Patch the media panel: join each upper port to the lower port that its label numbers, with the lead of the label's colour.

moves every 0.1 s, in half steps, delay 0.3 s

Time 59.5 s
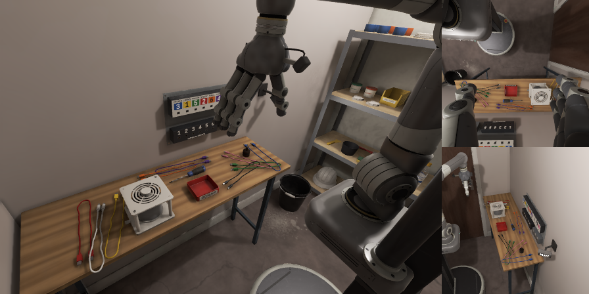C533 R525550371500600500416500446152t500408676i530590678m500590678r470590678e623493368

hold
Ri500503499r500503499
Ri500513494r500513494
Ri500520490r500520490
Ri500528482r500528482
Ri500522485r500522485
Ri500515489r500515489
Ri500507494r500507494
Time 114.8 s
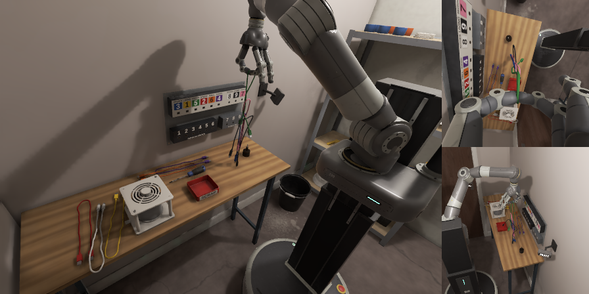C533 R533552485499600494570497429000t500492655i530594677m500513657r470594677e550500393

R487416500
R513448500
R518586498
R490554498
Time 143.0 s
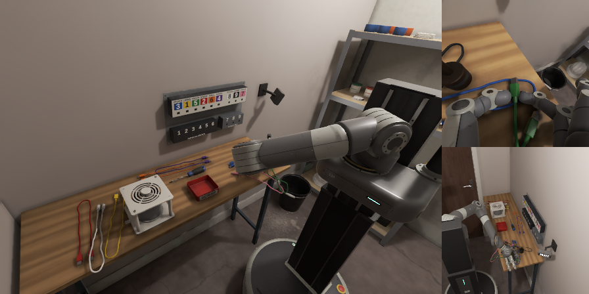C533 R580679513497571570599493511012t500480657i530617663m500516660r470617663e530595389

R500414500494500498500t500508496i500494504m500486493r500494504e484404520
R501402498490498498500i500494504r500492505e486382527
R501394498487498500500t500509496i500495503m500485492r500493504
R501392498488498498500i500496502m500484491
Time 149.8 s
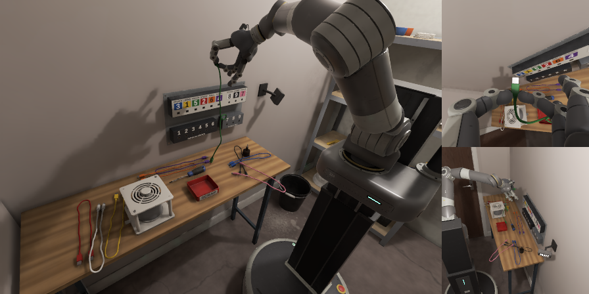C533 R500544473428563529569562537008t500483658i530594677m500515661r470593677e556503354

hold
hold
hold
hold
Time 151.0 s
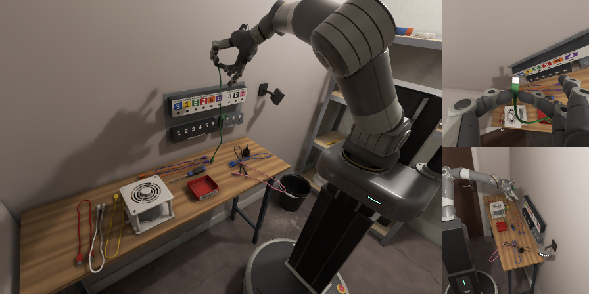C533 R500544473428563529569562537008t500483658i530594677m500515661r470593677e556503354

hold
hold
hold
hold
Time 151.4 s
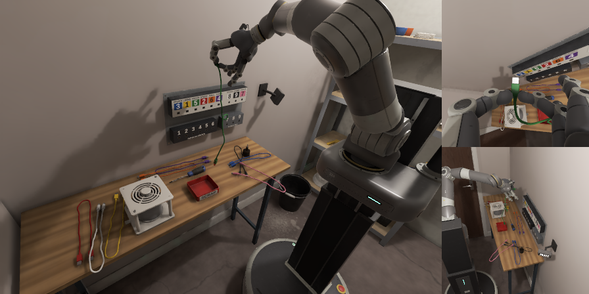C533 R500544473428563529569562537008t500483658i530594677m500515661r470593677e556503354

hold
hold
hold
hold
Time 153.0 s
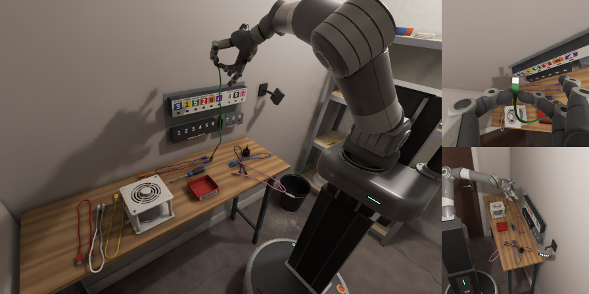C533 R500544473428563529569562537008t500483658i530594676m500514660r470593677e556503354

Rt500512493m500497504r500501499
Rt500512492
Rm500495501
R504506501500494500500t500512492m500491498r500501500
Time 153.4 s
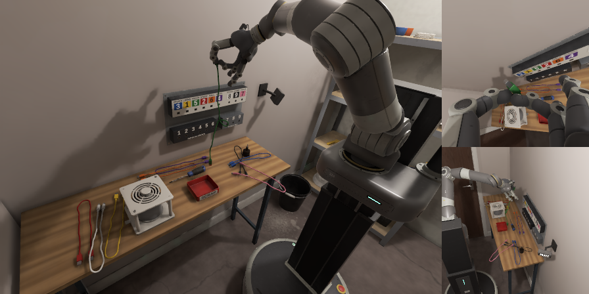C533 R500544473428563529569562537000t500483660i530595676m500502651r470593677e556503354

R511518504501482498500t500513492i500501499m500490497r500502500
R519528507502468494500i500503498m500489496r500503499
R524534509502460494500t500514491i500505498m500488495r500504498
R524536509502456494500t500515490i500506497m500487494r500505497
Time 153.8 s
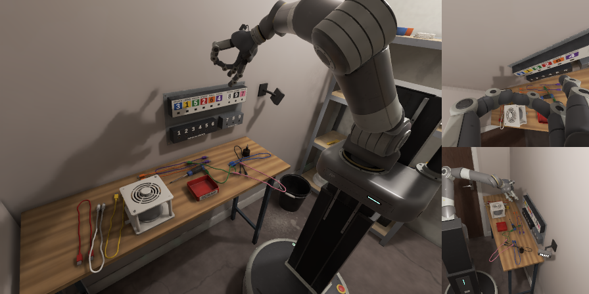C533 R500545473427563527568561540000t500485659i530595676m500503654r470595676e557502355

R521530508504460495500t500512492i500496502m500490496r500496502
R511516504t500508494i500491504m500495499r500491504
Rt500504497m500501503r500491504
Rt500502497i500496501m500503503r500496501
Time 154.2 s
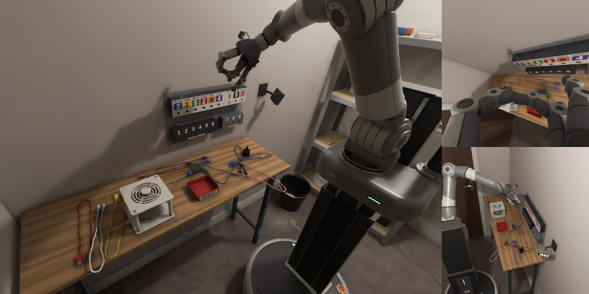C533 R505552474425566506555558560000t500486659i530600674m500504655r470599674e565489372

R501498498i500507497m500503503r500508497
R501500503498500499500i500513494r500513494
R502500501i500514493r500514493
Ri500510494r500510494
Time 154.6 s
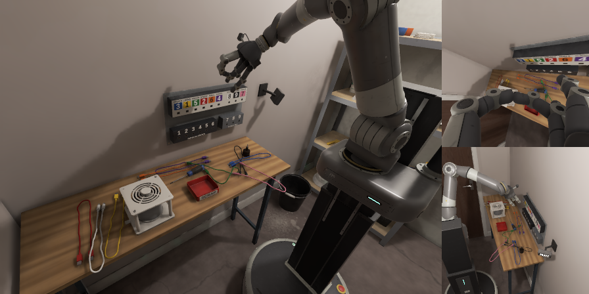C533 R505554474425566502552557563000t500486659i530591678m500506657r470591678e568486377

Ri500507496r500507496
R499516497498496493500t500500499i500506496m500502501r500506496
R493544495494490483500t500495500i500510493m500508501r500510493
R486574493490486471500t500490501i500514490m500513502r500513490
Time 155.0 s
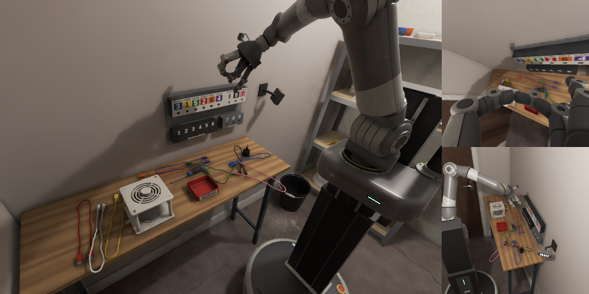C533 R506554474425566502553557563000t500486658i530606670m500507658r470606670e568485378

R483596489488482464500t500490501i500512491m500513502r500514490
R481608487490480464500i500509493m500509501e436552540
R481612489495482473500m500504500
R477614492501486479500t500499500m500501500
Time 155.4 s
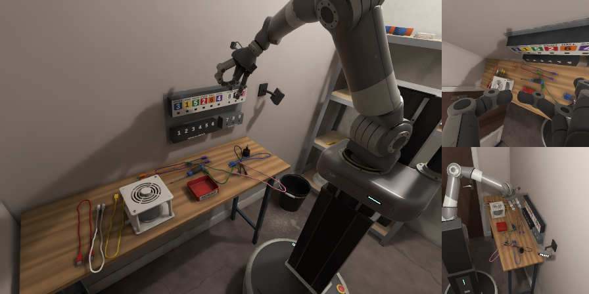C533 R504566473437578492556552564012t500481658i530619662m500516660r470617662e564488382

R477612494506488485500
R477612492508490490500e449564498
R477612494509490493500r500501499e450568492
R476612495511490493500
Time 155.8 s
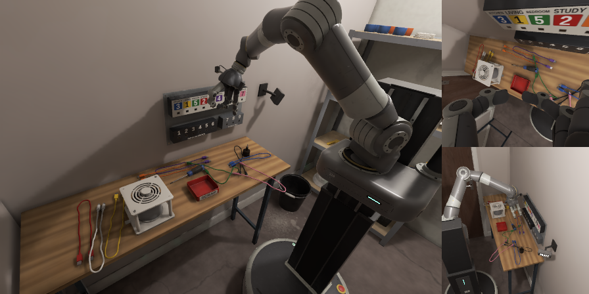C533 R500591470456588483557543570023t500476658i530625657m500522660r470624658e550500390

R476612495513492494500
R476610495517492494500
R474610495525492496500e464582459
R472610496536494501500r500502498e468590431
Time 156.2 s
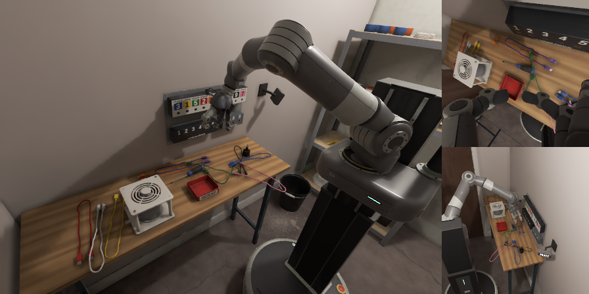C533 R495617469463592485553534577023t500476658i530625657m500522660r470623658e539515390

R470608500551496502500e475606399
R469598508552496504500e484610405
R465588519543498505500e491608433
R463574531528500504500e492596469
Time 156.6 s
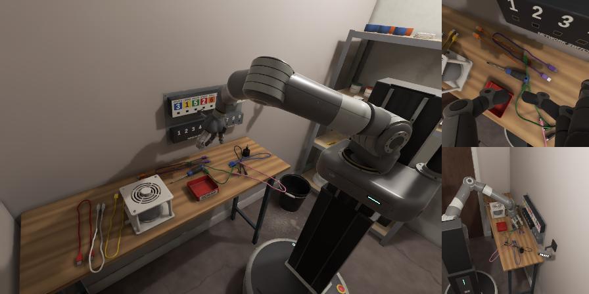C533 R489642469466594502549516586023t500476658i530625657m500522660r470623658e531533382

R461560537516500504500
R462546535
R467536531
R479522522
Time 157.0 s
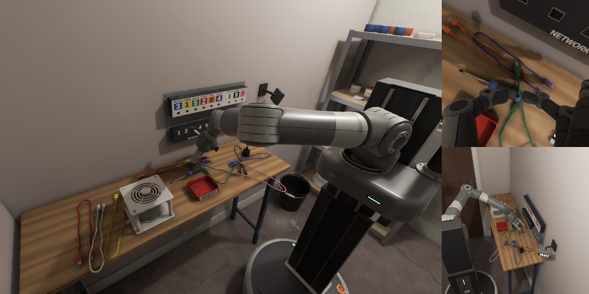C533 R481661474465590525547494588023t500476658i530625657m500522660r470623659e528556370

hold
R498498499
hold
hold
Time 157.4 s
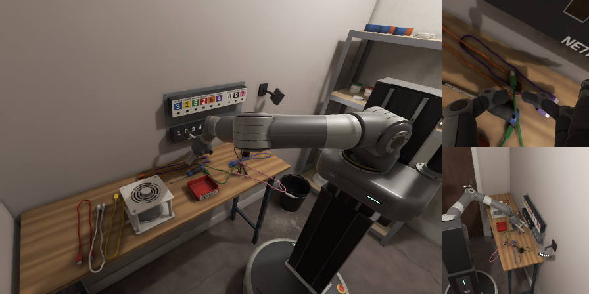C533 R475669480464589527547493588023t500476658i530625657m500522660r470623659e527564376

R490506505500498500500
R477520511497494501500
R476530513495492502500
R483532511
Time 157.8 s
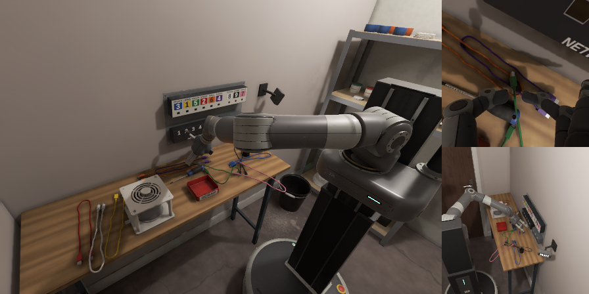C533 R475669480463589527547492588023t500476658i530625657m500522660r470623659e527565376

R492528505497498501500
R494528504i500499500
R496522505i500497502
Ri500497503
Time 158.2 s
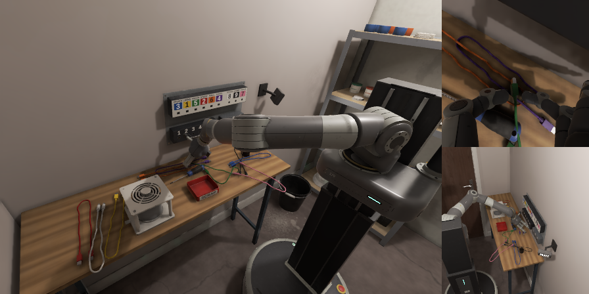C533 R471675482462589524544494589023t500476658i530627655m500522660r470623659e526568381

Ri500497503r500502498
hold
Rt500501500i500495505m500499500r500502498
Rt500505500i500496504m500495500
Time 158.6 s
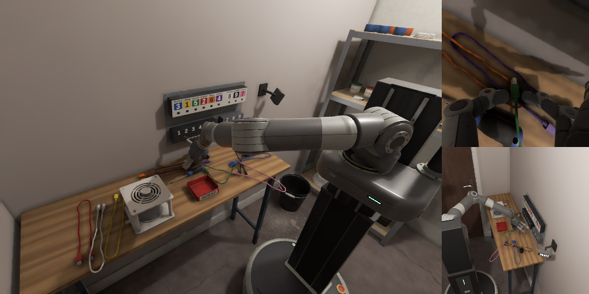C533 R471678482462589525545494589023t500476658i530628654m500522660r470623658e526571382

Ri500497503
Rm500495500
Rt500504500m500495500r500502498
Rm500495500
Rt500499500m500499500
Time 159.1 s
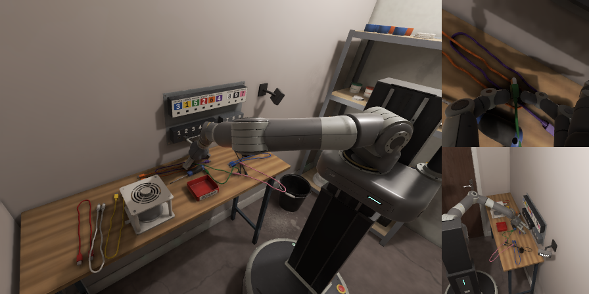C533 R471678482462589525545494589016t500479658i530627655m500519660r470623659e526571382

Rt500506495i500496504m500487492r500499500
Rt500514490i500492507m500477484r500496503
Rt500519487i500490509m500471479r500493506
Rm500474482r500492507
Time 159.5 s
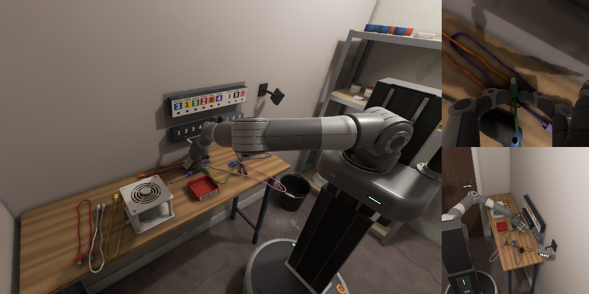C533 R471678482462589525545494589011t500481659i530627655m500515661r470623659e526571382

Rt500520488m500472482r500492506
Ri500490508r500491506
Ri500490508r500492506
Ri500490508r500492506
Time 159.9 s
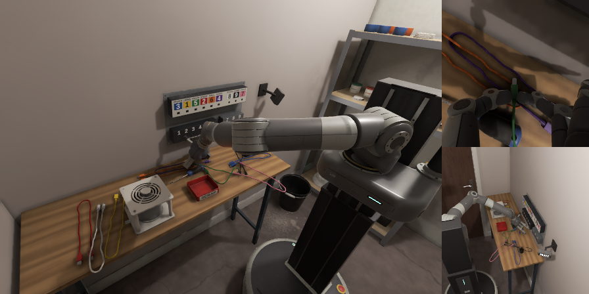C533 R471678483462589526546493589007t500482657i530624658m500512658r470618663e526571382

hold
R498494495
R504478489t500519487i500491507e500484496
R517460483492496504500
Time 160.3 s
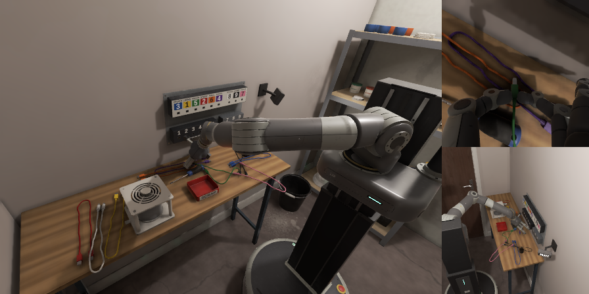C533 R472678483463589526546493589006t500483658i530619662m500512658r470616664e526571382

R524444477492502505500t500518488i500495503m500474484r500497502
R527442472481510510500t500515491i500497502m500479488r500498501
R530452464468518518500t500516489m500476485
R535458479461524524500t500518488m500473483
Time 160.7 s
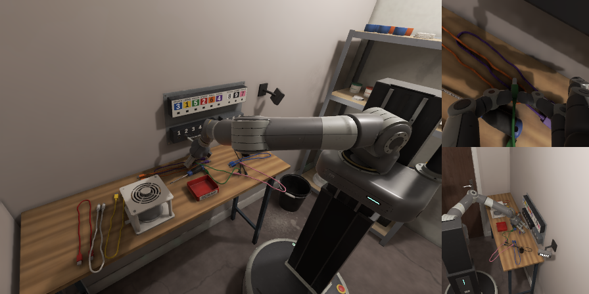C533 R473673480461589523544496590006t500483657i530610669m500512658r470609669e526567380

R540460500461526526500t500519487i500503498m500472482r500497502
R544460518460526528500r500496502e504452581
R545460527459526530500e508458588
R547458530461526530500m500472481
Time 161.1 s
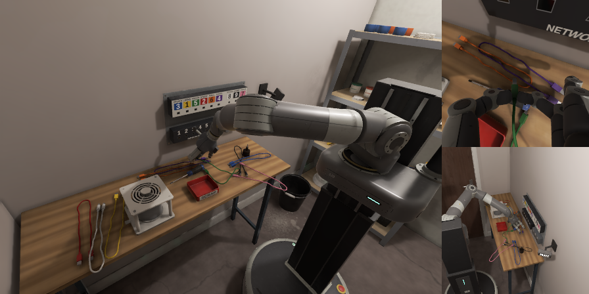C533 R479662474452587511554520582006t500483657i530605672m500512658r470607671e527553382

R548458533463526531500r500497501
R548460533464526534500r500496502
R548460531466524534500
R548458531466524534500r500496502
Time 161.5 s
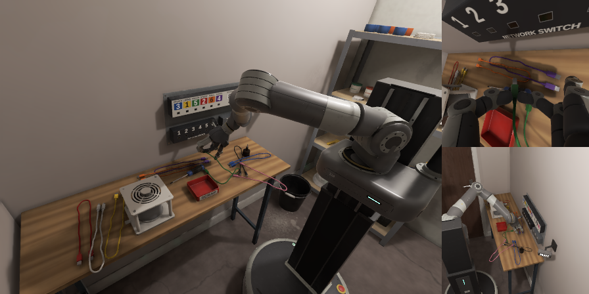C533 R489653479434575499560553560006t500483657i530605672m500513659r470603673e529543399

R546458532466526534500e532490586
R536468535469522531500e529502577
R519484541475518527500
R502502541485512518500r500498501
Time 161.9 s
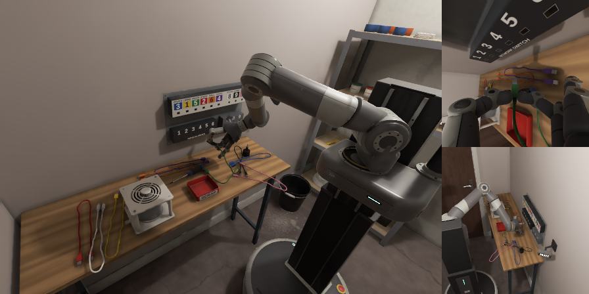C533 R499643485417555497552580531006t500483657i530605672m500513659r470599675e535537419

R487514536495504509500t500517488m500474483
R485514522t500514491i500500499m500478488r500496502
Rt500511493i500499500m500483491r500495502
Rt500509495i500501499m500487494r500497501
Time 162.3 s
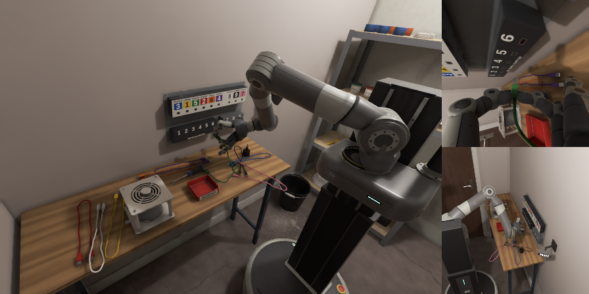C533 R503639494407538501537592509006t500483657i530605672m500513659r470597676e540539433

Ri500505497r500499500
Ri500508495r500502499
Rr500517491
Ri500508495r500519489
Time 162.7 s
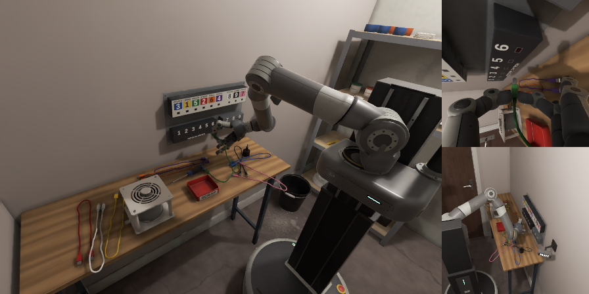C533 R501640497407536501536593508007t500483657i530600675m500513659r470592678e540542436

Rr500519489
Ri500507495r500518487
Ri500508494r500514489
Ri500507495r500512490
